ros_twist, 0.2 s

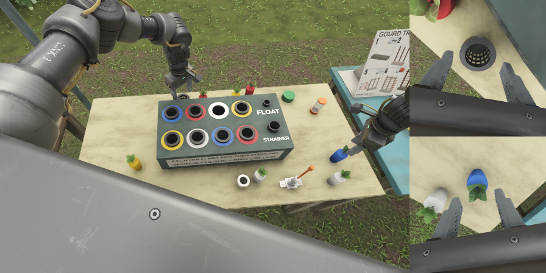R 555 -375 115, 0 0 -100, 95 -31 0, 48. L 623 286 79, 0 0 -100, -88 48 0, 68. Base. Camera 113 20 722, 46 15 -87, 31 -95 0

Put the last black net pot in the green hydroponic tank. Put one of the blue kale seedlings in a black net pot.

right_twist: {linear: {x: -0.001, y: 0.005, z: -0.160}, angular: {x: 0.00, y: 0.00, z: 0.00}}
right_gripper: {position: 0.045}
left_twist: {linear: {x: -0.002, y: 0.000, z: -0.074}, angular: {x: 0.00, y: 0.00, z: 0.00}}
left_gripper: {position: 0.065}
cmd_vel: {linear: {x: 0.000, y: 0.000}, angular: {z: 0.00}}
